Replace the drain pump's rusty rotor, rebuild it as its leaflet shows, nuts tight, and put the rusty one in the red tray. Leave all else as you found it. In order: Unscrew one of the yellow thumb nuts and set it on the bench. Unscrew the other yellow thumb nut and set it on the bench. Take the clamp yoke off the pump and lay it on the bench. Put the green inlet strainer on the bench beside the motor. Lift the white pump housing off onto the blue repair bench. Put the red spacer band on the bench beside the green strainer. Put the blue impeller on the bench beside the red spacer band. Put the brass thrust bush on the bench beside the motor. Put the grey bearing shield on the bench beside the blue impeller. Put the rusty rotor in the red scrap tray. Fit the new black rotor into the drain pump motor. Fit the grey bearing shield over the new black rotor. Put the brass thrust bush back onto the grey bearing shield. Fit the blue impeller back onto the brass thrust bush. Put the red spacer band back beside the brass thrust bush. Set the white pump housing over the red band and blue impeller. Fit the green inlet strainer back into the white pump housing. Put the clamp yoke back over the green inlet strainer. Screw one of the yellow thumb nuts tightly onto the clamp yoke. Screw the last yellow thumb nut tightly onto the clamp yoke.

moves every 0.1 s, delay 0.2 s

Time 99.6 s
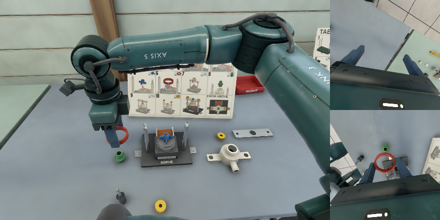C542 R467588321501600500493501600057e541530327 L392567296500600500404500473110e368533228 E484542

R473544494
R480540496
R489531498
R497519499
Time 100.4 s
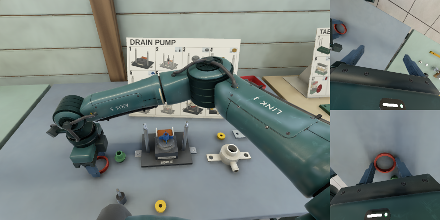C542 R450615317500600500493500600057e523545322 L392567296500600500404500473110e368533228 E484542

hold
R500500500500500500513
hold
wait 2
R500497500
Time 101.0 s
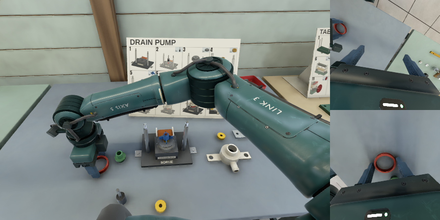C542 R450615317500600500493500600066e523545322 L392567296500600500404500473110e368533228 E484542

R501485500
R503470501
R510460503
R518456504500500500460
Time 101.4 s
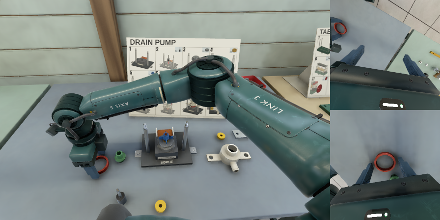C542 R451613317500600500493500600070e524544323 L392568296500600500404500473110e368533228 E484542

R526458507500500500460
R532461508500500500463
R538465509
R541470510e541481504
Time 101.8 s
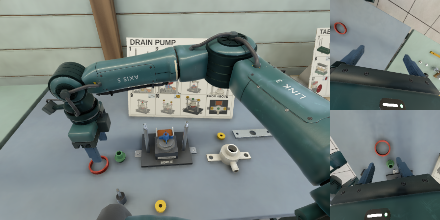C542 R458595319500600500493500600056e532534325 L392567296500600500404500473110e368533228 E484542

R544476511
R547481511
R549489511
R548498511
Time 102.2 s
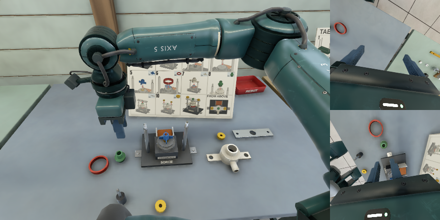C542 R476581323499600500493499600028e551526327 L392567296500600500404500473110e368533228 E484542

R544513510
R537526508
R522531505
R509527502
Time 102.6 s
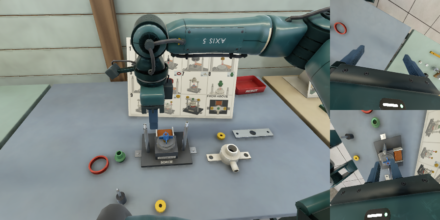C542 R496580327499600500493500600028e571527326 L392567296500600500404500473110e368533229 E484542

R502516500
R500505500
hold
hold
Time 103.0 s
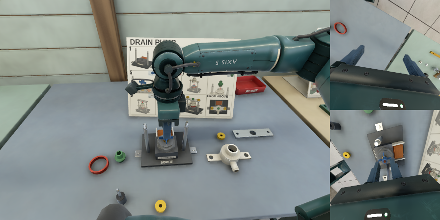C542 R502591329499600500493500600028e577533325 L392567296500600500404500473110e368533228 E484542

R500508500
R500514500500500500472
R500511500
hold
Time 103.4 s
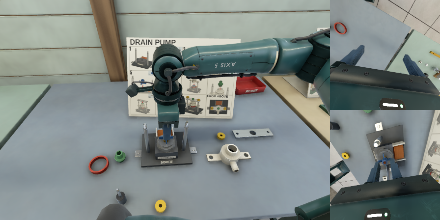C542 R502593329500600500493500600028e577533325 L392567296500600500404500473110e368533229 E484542

hold
hold
hold
hold
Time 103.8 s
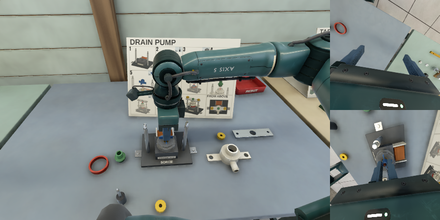C542 R502595329500600500493500600015e577535325 L392567296500600500404500473110e368533228 E484542

hold
R500486500e499490499
R499472500
R496461501
R490457502
R475464505
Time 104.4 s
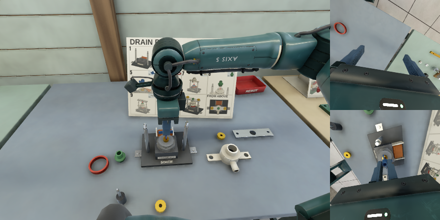C542 R502587329499600500493500600015e577531325 L392567296500600500404500473110e368533229 E484542

R461478507
R453497509
R449512510
R451524509
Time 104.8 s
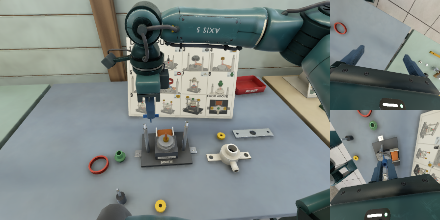C542 R489574331500600500493500600015e567524326 L392567296500600500404500473110e368533229 E484542

R453530509
R455535509
R458537508
R460540507
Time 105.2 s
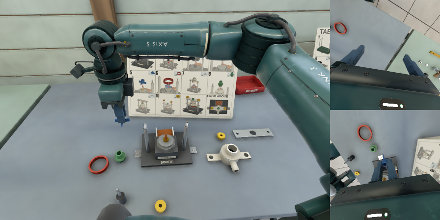C542 R468584335500600499493501600015e545529327 L392567296500600500404500473110e368533229 E484542

R464542507
R471544506
R479542505
R489532503
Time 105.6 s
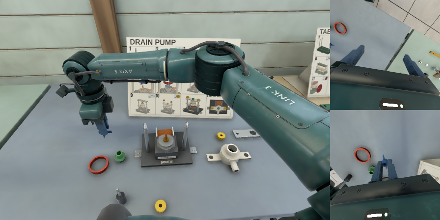C542 R451601338500600499493501600015e526539324 L392567296500600500404500473110e368533229 E484542

R497520501501500500500
R500510501
hold
hold
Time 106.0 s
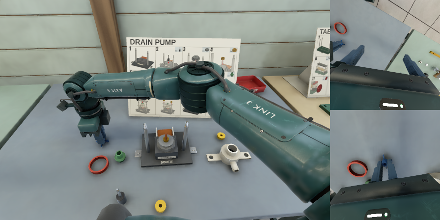C542 R447613339500600500493500600015e519546320 L392567296500600500404500473110e368533229 E484542

hold
R500501500
R500500500500500500513
hold
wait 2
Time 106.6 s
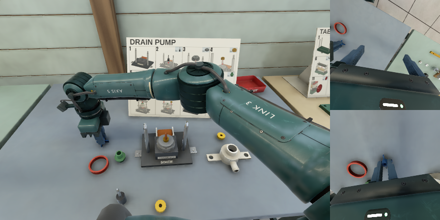C542 R447613339500600500493500600018e518547320 L392567296500600500404500473110e368533229 E484542

R501497500
R505485499
R511471499
R522463497
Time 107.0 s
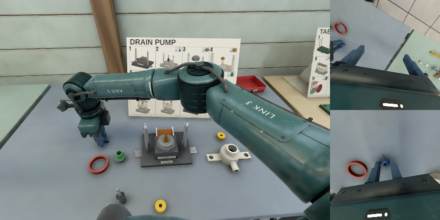C542 R447613339500600500493500600028e519546320 L392567296500600500404500473110e368533228 E484542

R532461494500500500503e536473514
R539462493e543471512
R542463492e545475509
R543467492
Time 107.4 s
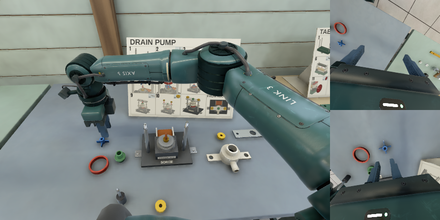C542 R456598337500600501493499600028e530538325 L392568296500600500404500473110e368533228 E484542

R545468492
R548472491
R550477491
R551490491
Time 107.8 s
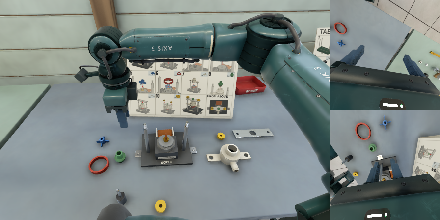C542 R475583334499600501493499600031e550528328 L392567296500600500404500473110e368533228 E484542

R548504491
R536525493
R522541495
R511543498
